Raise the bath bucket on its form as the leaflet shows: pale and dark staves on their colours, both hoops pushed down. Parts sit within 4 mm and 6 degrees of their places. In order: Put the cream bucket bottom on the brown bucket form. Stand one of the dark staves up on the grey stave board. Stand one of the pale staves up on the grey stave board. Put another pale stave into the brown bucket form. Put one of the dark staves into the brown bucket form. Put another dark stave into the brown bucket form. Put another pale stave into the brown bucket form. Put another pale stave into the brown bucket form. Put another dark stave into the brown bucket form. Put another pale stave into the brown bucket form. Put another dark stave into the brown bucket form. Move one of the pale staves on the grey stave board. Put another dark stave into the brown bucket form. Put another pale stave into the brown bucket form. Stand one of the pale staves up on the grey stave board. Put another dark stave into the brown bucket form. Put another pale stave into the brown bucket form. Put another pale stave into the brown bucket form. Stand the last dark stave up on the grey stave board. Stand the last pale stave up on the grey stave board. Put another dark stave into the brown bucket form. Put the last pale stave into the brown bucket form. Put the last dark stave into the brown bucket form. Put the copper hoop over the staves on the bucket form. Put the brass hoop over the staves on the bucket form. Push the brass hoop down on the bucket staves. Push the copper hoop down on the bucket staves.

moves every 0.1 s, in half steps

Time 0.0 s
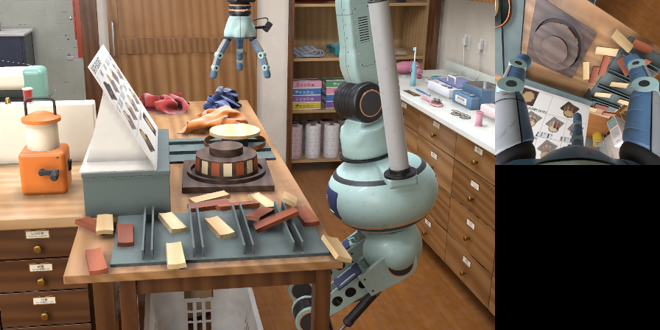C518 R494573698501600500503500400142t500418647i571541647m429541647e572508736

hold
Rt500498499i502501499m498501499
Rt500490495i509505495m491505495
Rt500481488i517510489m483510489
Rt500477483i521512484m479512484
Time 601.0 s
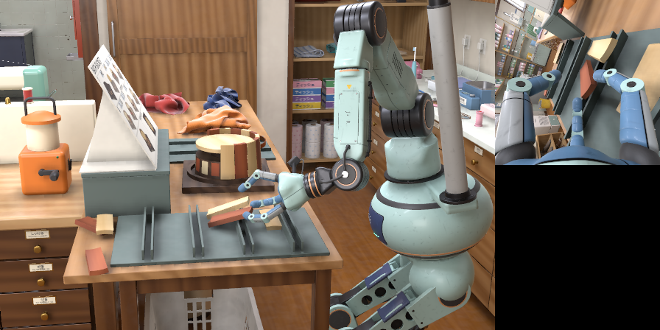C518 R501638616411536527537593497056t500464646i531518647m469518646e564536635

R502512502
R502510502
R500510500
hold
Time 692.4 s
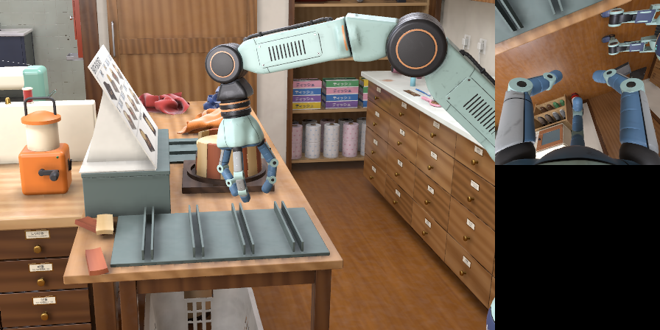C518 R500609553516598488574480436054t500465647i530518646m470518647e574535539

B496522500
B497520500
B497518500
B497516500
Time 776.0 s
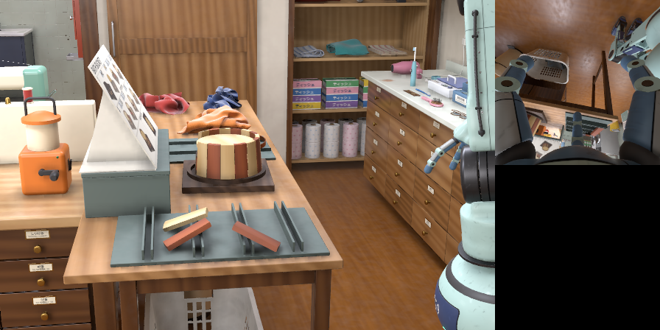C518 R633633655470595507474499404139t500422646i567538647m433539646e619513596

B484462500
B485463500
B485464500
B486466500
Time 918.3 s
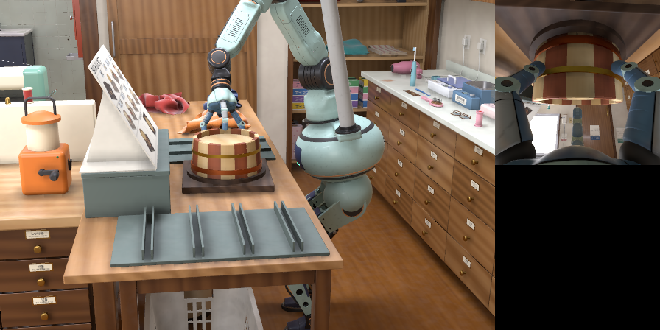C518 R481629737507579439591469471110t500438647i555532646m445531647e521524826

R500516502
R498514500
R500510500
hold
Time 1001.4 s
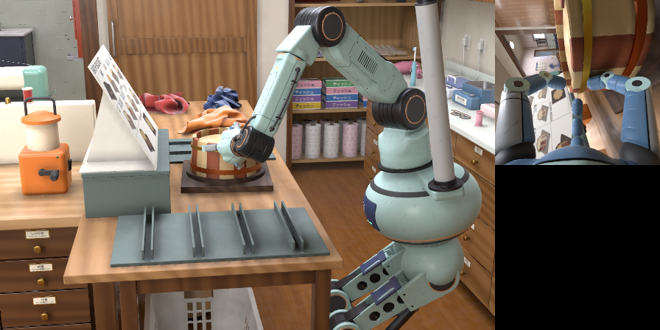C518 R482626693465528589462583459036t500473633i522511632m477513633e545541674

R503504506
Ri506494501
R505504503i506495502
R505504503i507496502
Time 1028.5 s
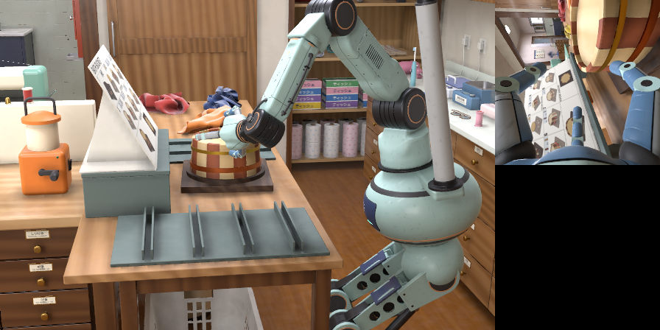C518 R482615683454528584468583455105t500440646i554530647m448530646e552534674

R576518483500504500500
R589522489500504500500
R594524490500504500500
R596524491500506500500
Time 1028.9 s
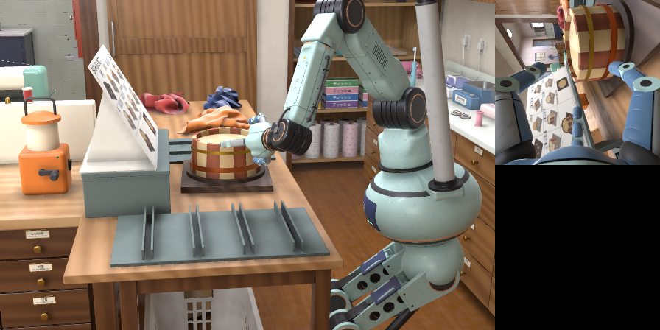C518 R500619680456528585466583456104t500440646i553530647m448530646e557532670

R594526500
R584528514500504498500
R574528534500504498500
R562530557
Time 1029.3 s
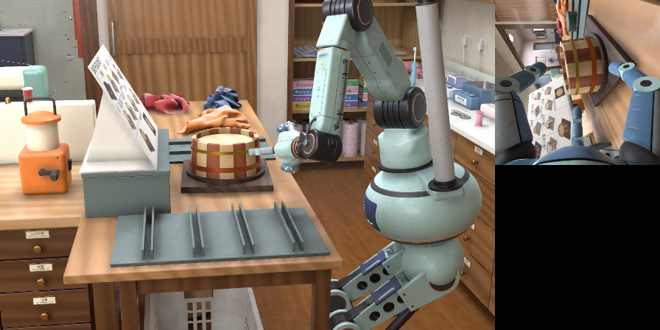C518 R519625683457527586466583457104t500440646i553530647m448530646e562531667

R548530570
R534526571
R522522569
R509516566
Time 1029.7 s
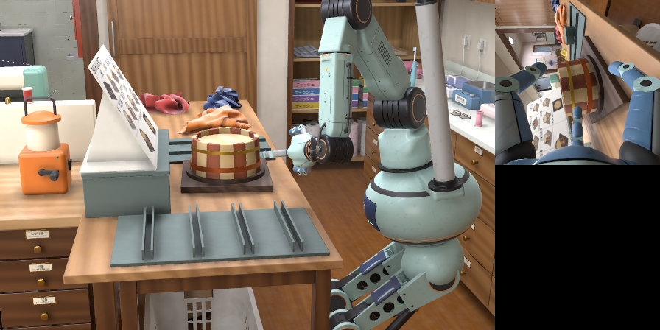C518 R527630698458527587465583457104t500440646i553530647m448530646e561530670

R499510557
R496506544
R499504527
hold
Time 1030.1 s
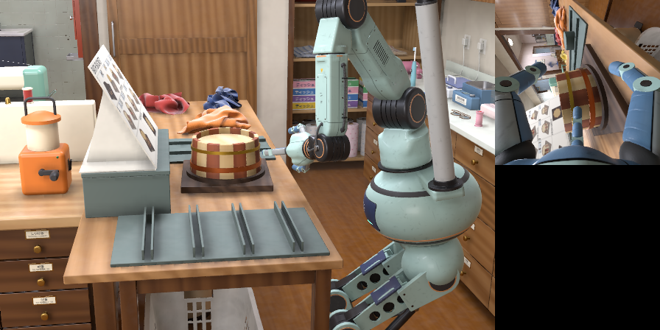C518 R527632708459528587465583457104t500440646i553530647m448530646e558530674

hold
hold
hold
R500484498t500493500i505503500m495503500
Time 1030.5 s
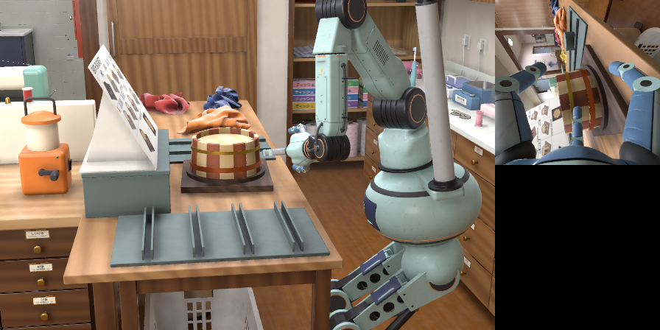C518 R527632708459528587466583457105t500440646i553530647m448530646e558530674

R499464494t500489500i509505500m491505500
R500442490i508505500
R501428485496500499500t500497500i502502500m497502500
R497420486486500492500t500489500i510506500m490506500
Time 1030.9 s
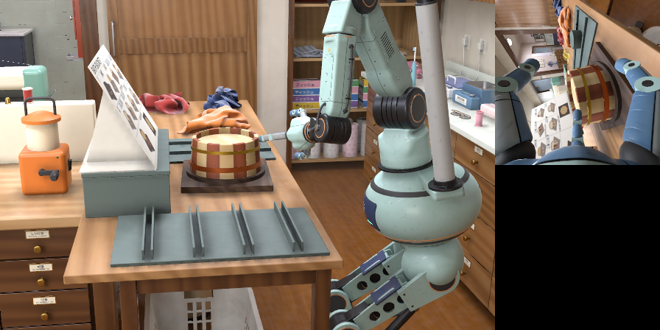C518 R527618705459531586467582454124t500430647i560535647m440535646e566522682

R493414487475502487500t500488500i511506500m489506500
R492414489466502482500m491505500
R490418490462500481500
R492438491471498485500
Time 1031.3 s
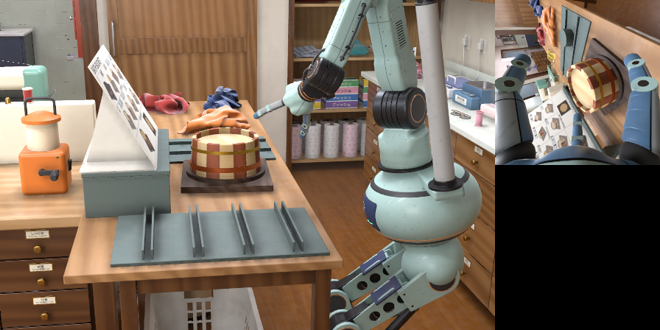C518 R525601702465557575477572434142t500418647i571541647m429541646e586510705

R495460495482500491500
R495482495491500496500
hold
R500500500
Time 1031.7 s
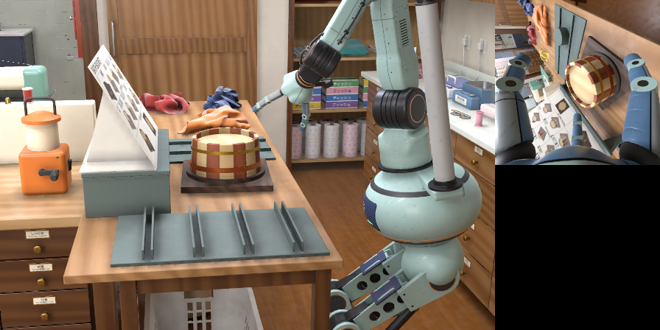C518 R524598701466562571479568430142t500418647i571541647m429541647e592509711

hold
hold
hold
hold
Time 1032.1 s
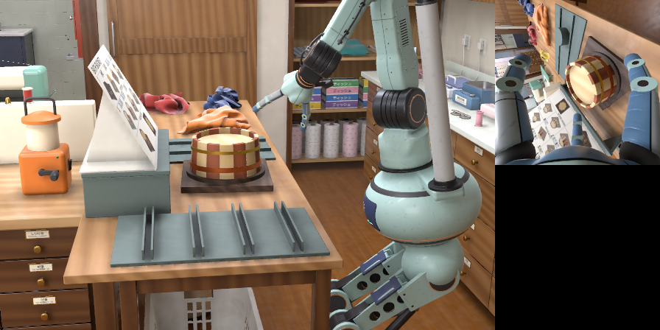C518 R524598701466562571479569430142t500418647i571541647m429541647e591509711

hold
hold
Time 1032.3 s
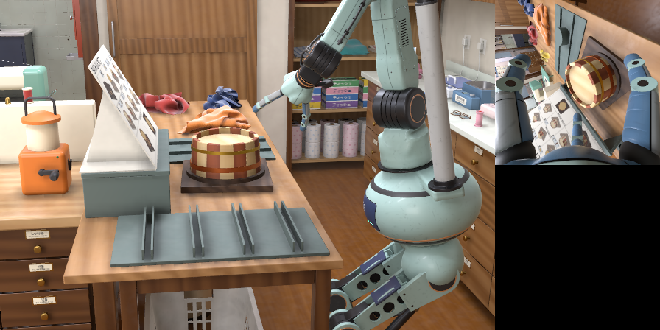C518 R524598701466562571479569430142t500418647i571541647m429541647e591509711

hold
hold
hold
hold
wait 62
done
